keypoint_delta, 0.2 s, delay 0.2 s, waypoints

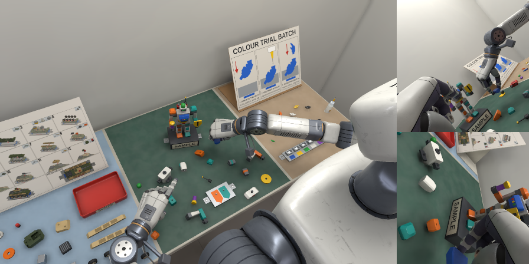R 115 880 651, -10 93 35, -99 -11 -1, 12, tips 12 24 124, 16 56 125, 7 45 63, -10 42 56, -22 41 51. L -52 811 363, 29 71 64, -30 71 -64, 72, tips 15 12 123, 15 -106 124, 6 -44 74, -10 -40 66, -21 -39 60. Base. Camera 960, 4 79 61, 100 -5 0

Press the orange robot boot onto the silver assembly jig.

R526499509463500492489502479t503520495i503482493m500500500r500500500l501499501 L500500500t500500500i500500500m500500501r500501501l500500501 B500500501
